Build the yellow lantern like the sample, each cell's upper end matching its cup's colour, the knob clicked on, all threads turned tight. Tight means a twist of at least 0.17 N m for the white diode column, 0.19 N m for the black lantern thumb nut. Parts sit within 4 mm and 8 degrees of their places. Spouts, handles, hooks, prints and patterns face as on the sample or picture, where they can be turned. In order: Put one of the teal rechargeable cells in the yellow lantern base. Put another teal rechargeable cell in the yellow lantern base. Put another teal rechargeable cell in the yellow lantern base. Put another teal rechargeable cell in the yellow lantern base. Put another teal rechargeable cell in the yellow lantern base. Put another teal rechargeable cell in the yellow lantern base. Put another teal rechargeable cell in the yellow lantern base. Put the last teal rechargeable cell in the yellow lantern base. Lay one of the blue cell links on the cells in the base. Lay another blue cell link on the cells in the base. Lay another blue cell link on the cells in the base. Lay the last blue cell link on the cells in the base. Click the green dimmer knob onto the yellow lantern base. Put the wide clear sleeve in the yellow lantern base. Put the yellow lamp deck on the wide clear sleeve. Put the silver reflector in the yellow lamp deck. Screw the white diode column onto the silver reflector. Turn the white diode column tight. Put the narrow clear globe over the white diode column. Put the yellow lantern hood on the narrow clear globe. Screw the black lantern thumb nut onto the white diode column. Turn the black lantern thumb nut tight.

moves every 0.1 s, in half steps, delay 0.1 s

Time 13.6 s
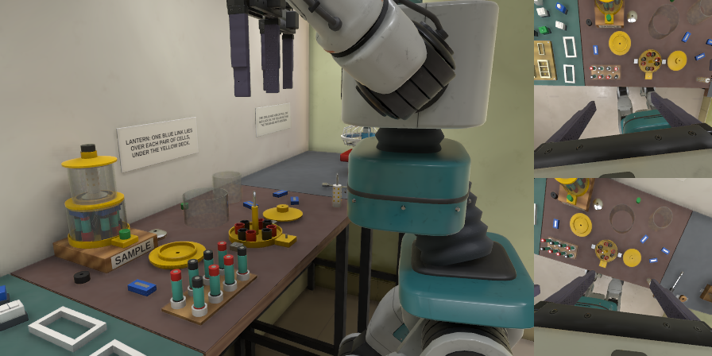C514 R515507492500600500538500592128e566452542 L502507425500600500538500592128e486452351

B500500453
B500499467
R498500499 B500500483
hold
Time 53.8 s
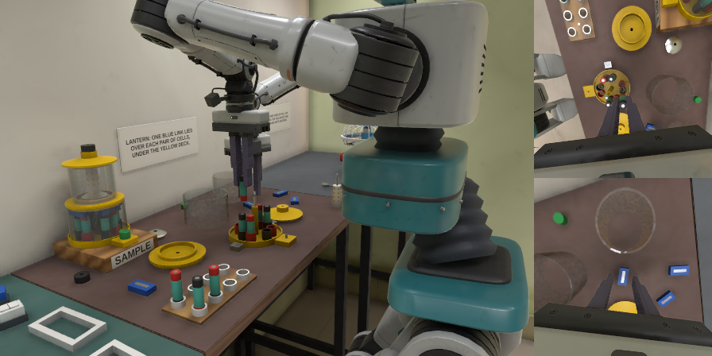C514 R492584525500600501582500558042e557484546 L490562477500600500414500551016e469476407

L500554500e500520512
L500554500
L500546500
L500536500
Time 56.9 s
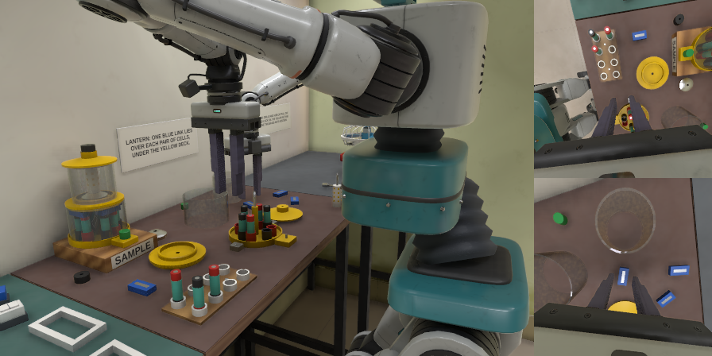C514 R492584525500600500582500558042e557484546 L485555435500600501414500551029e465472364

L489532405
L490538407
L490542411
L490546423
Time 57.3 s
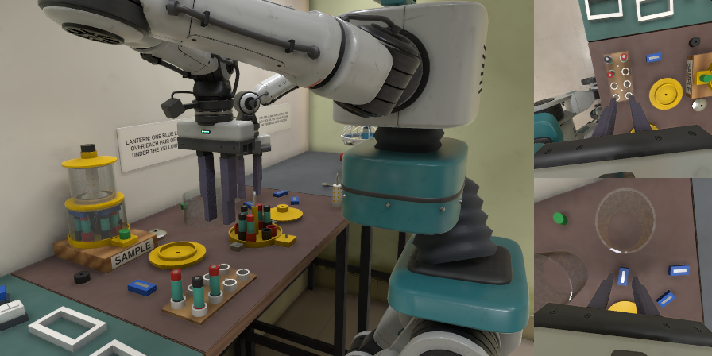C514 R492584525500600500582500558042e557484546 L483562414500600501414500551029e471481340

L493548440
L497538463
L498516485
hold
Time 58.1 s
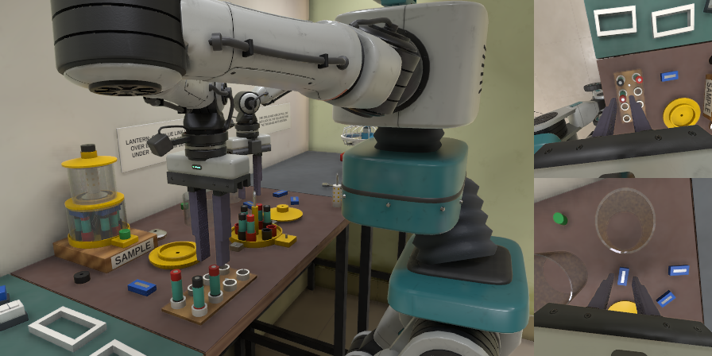C514 R492584525500600501582500558042e557484546 L481572400500600500414500551029e479490326

hold
L499516498
L497534499
L500538500
L500534500
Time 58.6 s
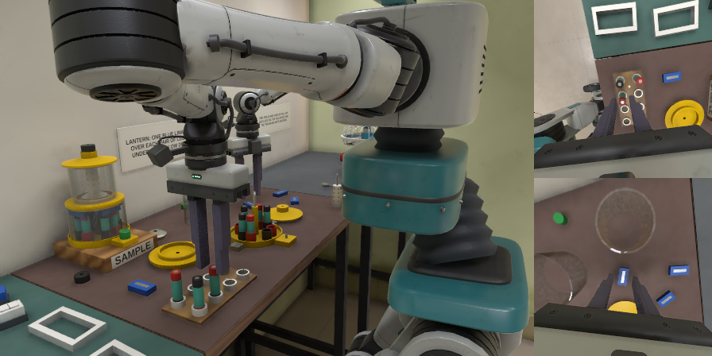C514 R492584525500600501582500558042e557484546 L481577400500600500414500551029e478491327

L500522500
L500510500
hold
hold
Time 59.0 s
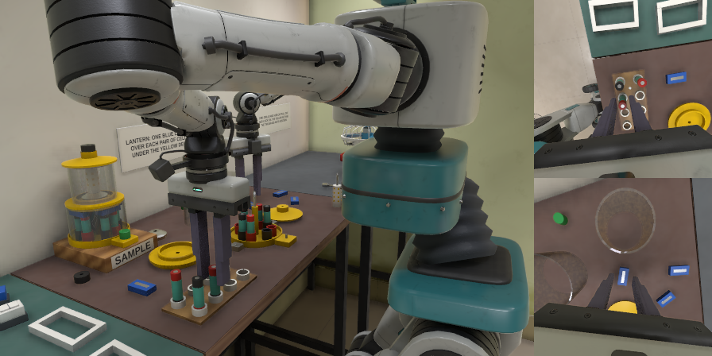C514 R492584525500600501582500558042e557484546 L481581400500600500414500551029e477493328

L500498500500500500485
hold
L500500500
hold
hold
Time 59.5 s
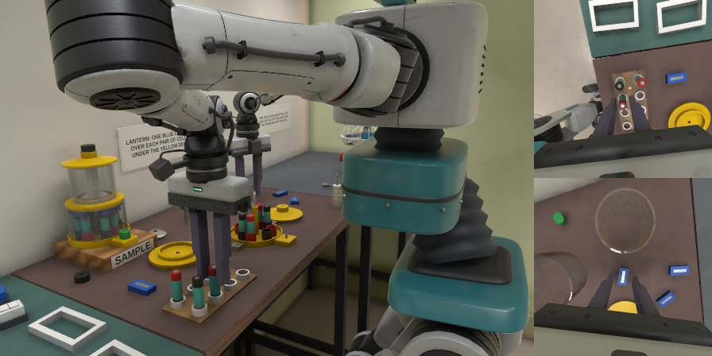C514 R492584525500600501582500558042e557484546 L481581400500600500414500551025e477493328

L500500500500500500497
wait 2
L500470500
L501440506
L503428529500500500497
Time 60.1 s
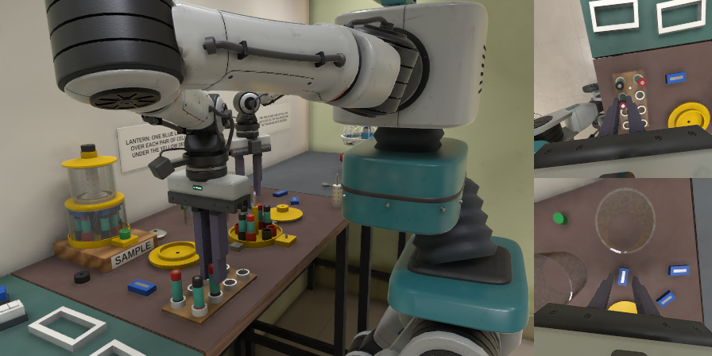C514 R492584525500600501582500558042e557484546 L481578400500600500414500551016e478492327

L504430555500500500506
L507442579
L507456593
L510468601e460454611
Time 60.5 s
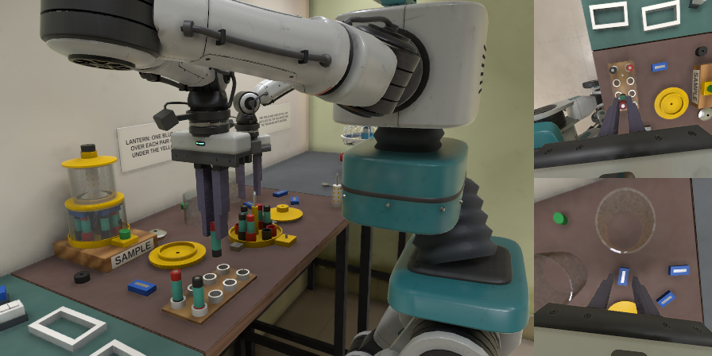C514 R492584525500600501582500558042e557484546 L482563411500600500414500551016e471484338

L511478602e470460612
L510484605
L508490606
L508496606
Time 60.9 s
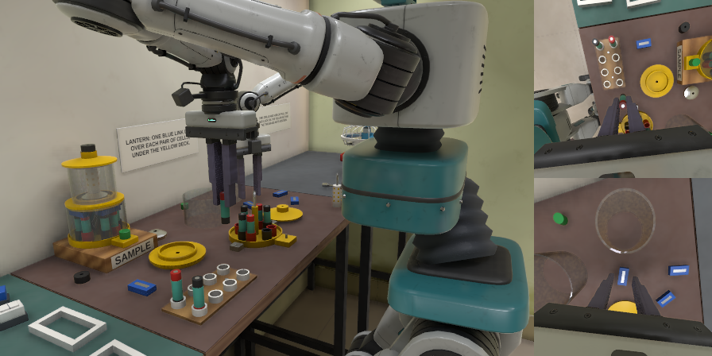C514 R492583525500600501582500558042e557484546 L484558434500600499414500551016e464476363

L508498606
L510504605e509498603
L508510602
L505520585
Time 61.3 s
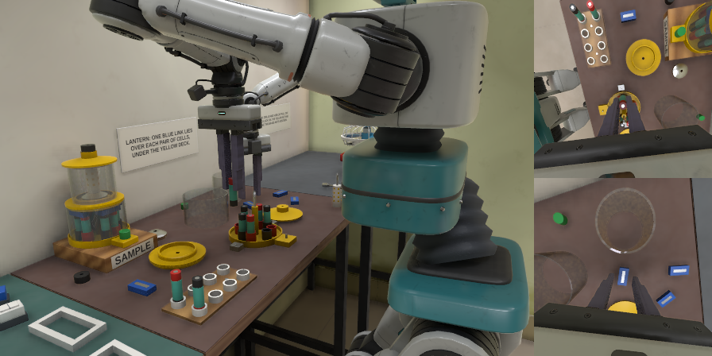C514 R492584525500600501582500558042e557484546 L486557457500600499414501551016e464475388

L505526564
L501518534
L497506511
hold
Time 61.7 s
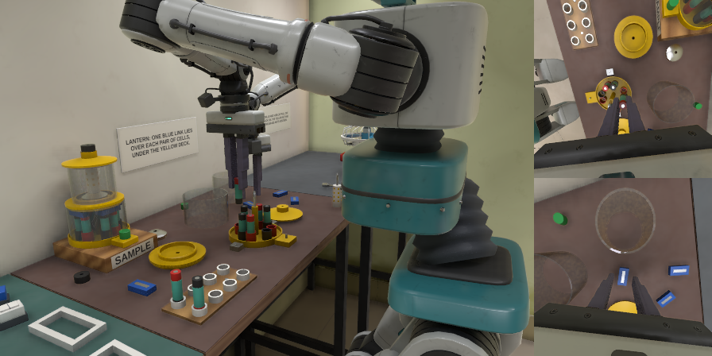C514 R492584525500600501582500558042e557484546 L488562472500600500414500551016e466478402

hold
hold
hold
hold
L500520500
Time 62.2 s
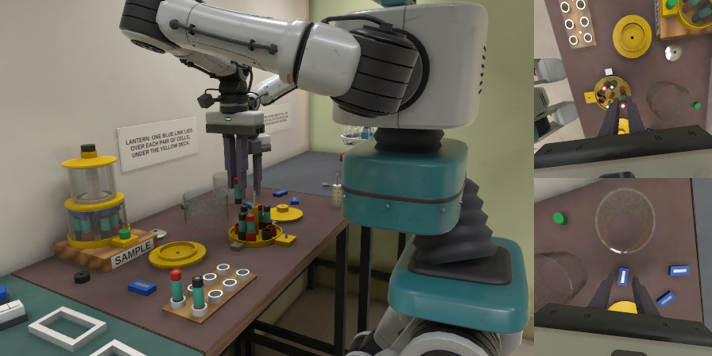C514 R492584525500600501582500558042e557484546 L487562472500600500414500551016e466478401

L500544500
L501554497
L500552500
L500546500
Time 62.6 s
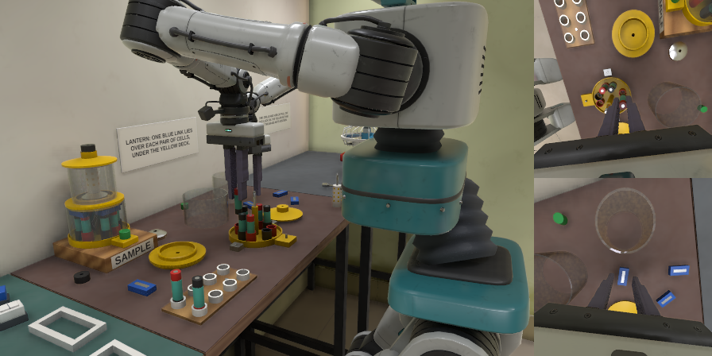C514 R492584525500600501582500558042e557484546 L487569472500600500414500551016e465482403

L500536500
L500530500
L500528500
L500516500
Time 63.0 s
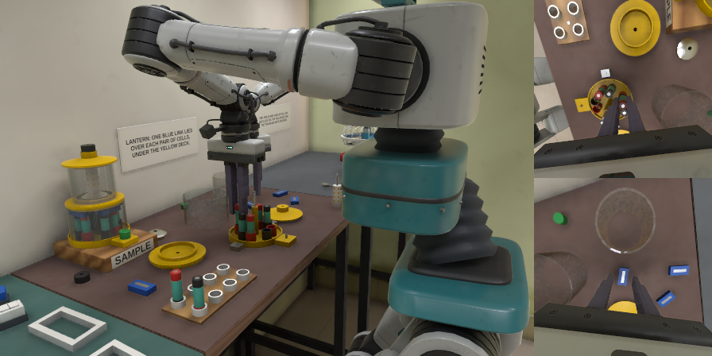C514 R492584525500600501582500558042e557484546 L487578472500600500414500551016e465487404

L500504500
hold
hold
L500500500500500500513
hold
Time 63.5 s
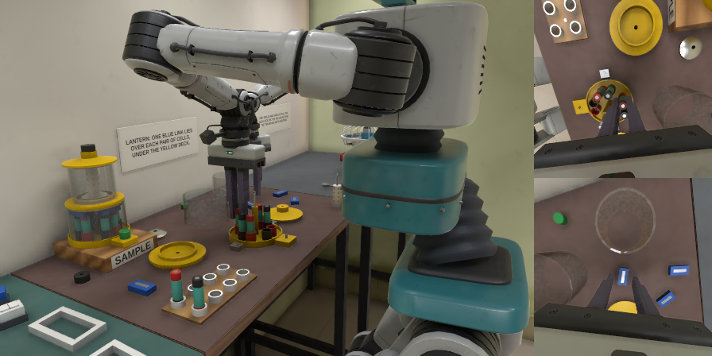C514 R492584525500600501582500558042e557484546 L487580472500600500414500551016e465488404

hold
hold
L500484500
L500452500
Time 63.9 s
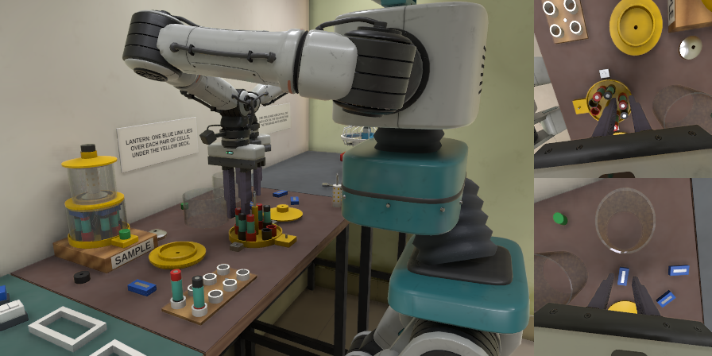C514 R492584525500600501582500558042e557484546 L487580472500600500414500551029e465488404

L499426498e505454488
L498414492
L491422468
L483444434
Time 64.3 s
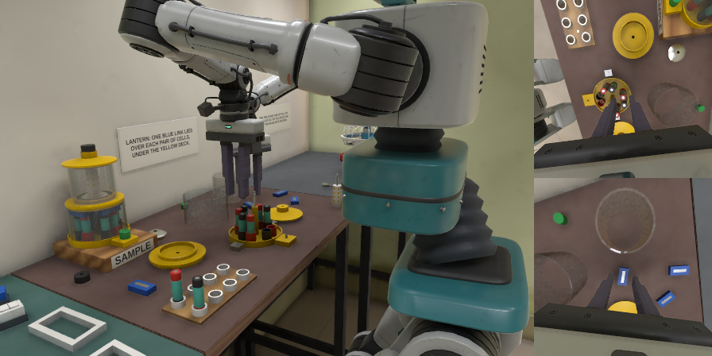C514 R492584525500600500582500558042e557484546 L487564470500600501414500551029e466479401

L474466411
L472484399
L471496394
L471504394e503504392
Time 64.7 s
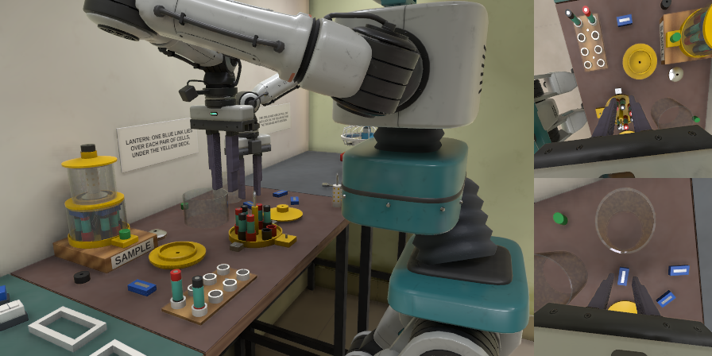C514 R492584525500600500582500558042e557484546 L481557450500600501414499551029e463475381

L470510395
L470516395
L470520395
L471522397
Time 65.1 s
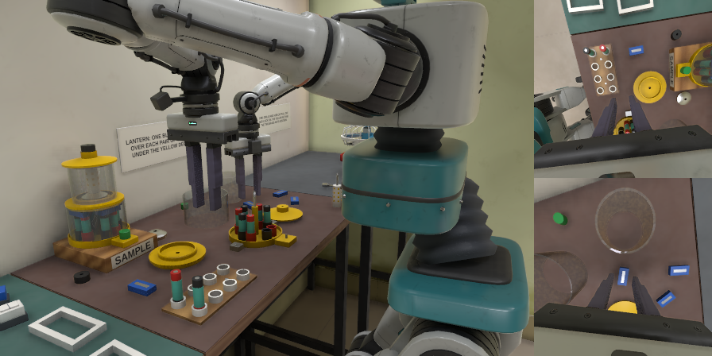C514 R492584525500600500582500558042e557484546 L475560427500600501414500551029e465479356

L472526399
L473532400e550536407
L474540411e548536424
L481544430e539532447
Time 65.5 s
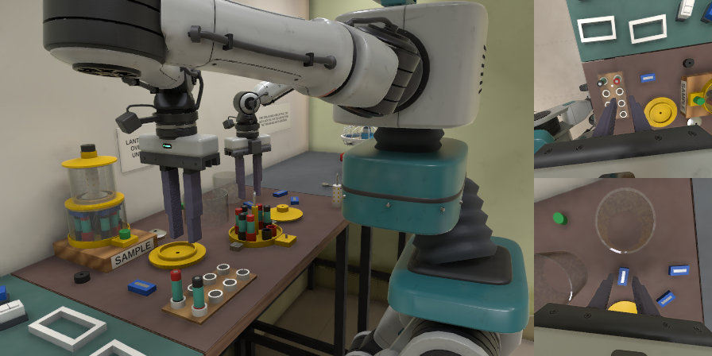C514 R492584525500600500582500558042e557484546 L468566405500600501414500551029e474487332

L487536454
L493516481
L498504497
hold
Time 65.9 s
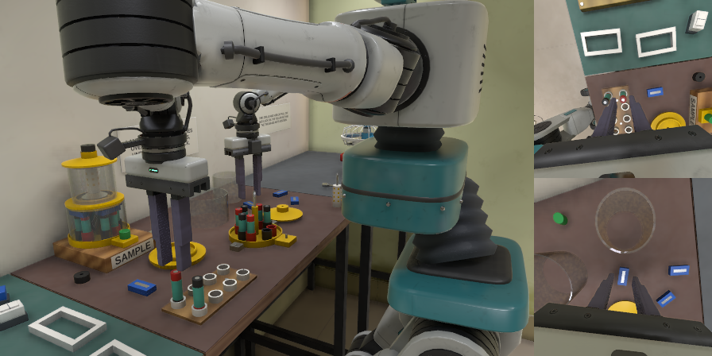C514 R492584525500600500582500558042e557484546 L466572396500600501414500551029e481492323

hold
hold
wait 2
L500516500
L500532500
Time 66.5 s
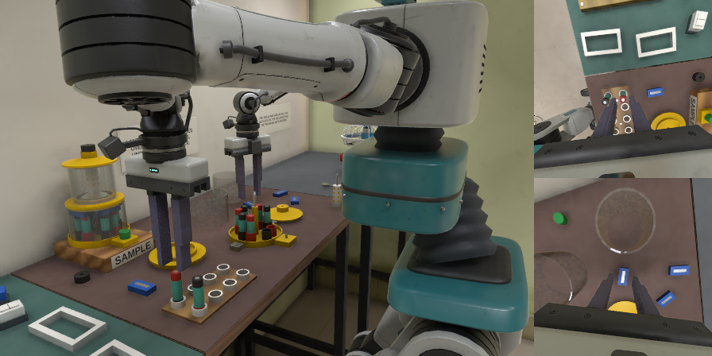C514 R492584525500600501582500558042e557484546 L466572397500600500414500551029e481492324

L500538500
L500534500
L498522501
L498508501
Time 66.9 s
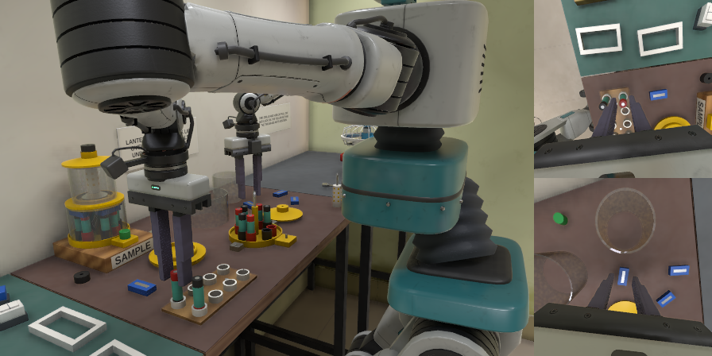C514 R492584525500600501582500558042e557484546 L466580396500600500414500551029e479494325

L500502500
L500500500500500500485
L500500500
hold
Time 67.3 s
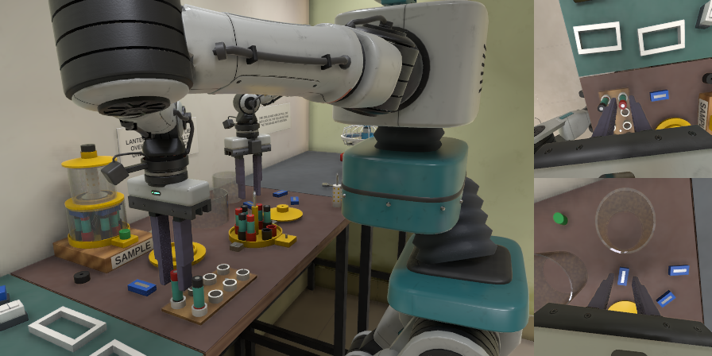C514 R492584525500600501582500558042e557484546 L466581397500600500414500551029e479494325

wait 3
L500500500500500500497
hold
hold
L500470500
L502442503
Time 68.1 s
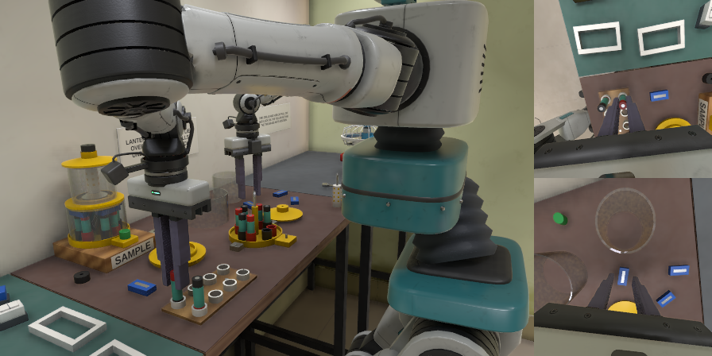C514 R492584525500600501582500558042e557484546 L466581397500600500414500551016e479494325

L514428524
L526428545
L537440564e462454559
L545456578e455450574
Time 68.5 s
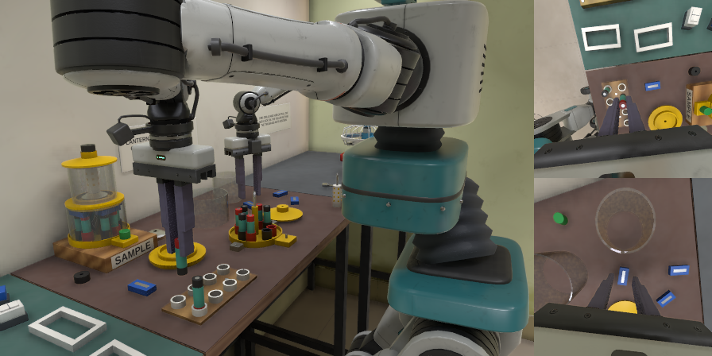C514 R492584525500600501582500558042e557484546 L469566402500600500414500551016e478490328

L549468585e455452590
L551476588
L551482588
L551488588
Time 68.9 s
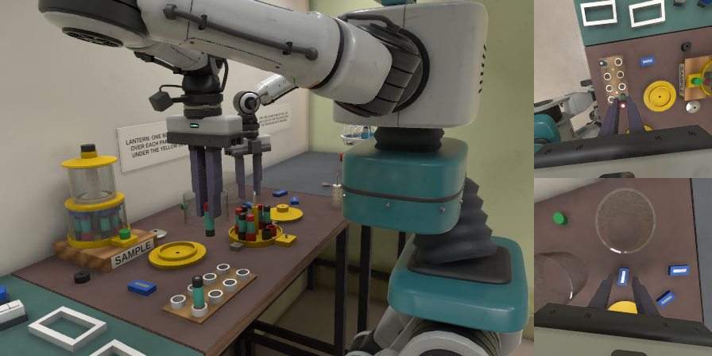C514 R492584525500600501582500558042e557484546 L479558420500600499414500551016e468479347

L550492591e483472611
L550494591e493474612
L552498590e501480610
L551504588
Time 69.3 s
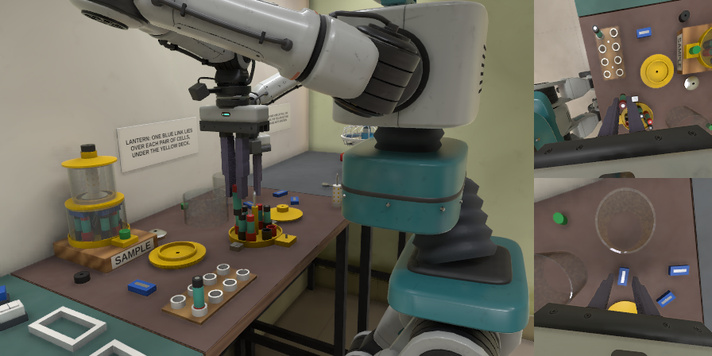C514 R492584525500600501582500558042e557484546 L491556440500600499414500551016e464473372

L549508589
L550512587
L542520573
L531528554
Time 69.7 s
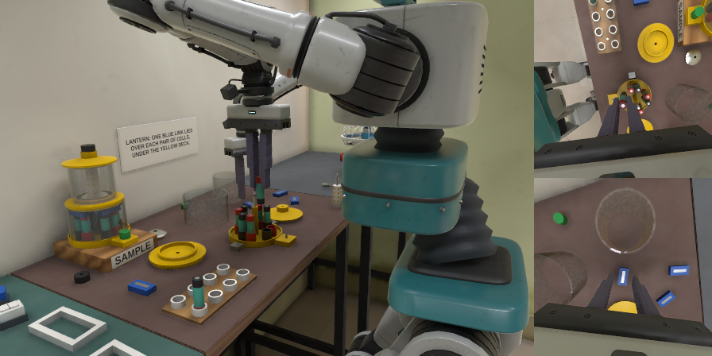C514 R492584525500600501582500558042e557484546 L502558460500600499414500551016e467472397

L515518530
L503506510
hold
hold
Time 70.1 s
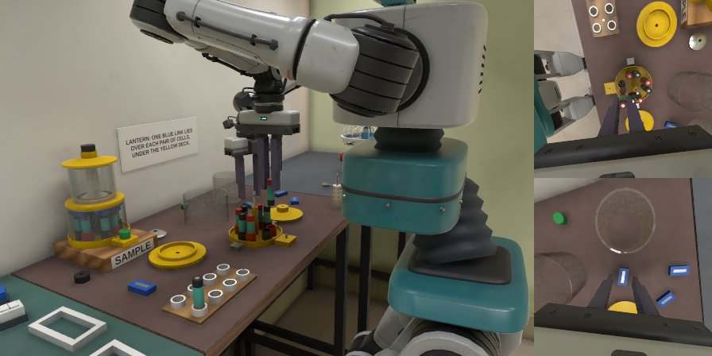C514 R492584525500600501582500558042e557484546 L507562467500600500414500551016e469474406

hold
L500522500
L500544500
L500554500
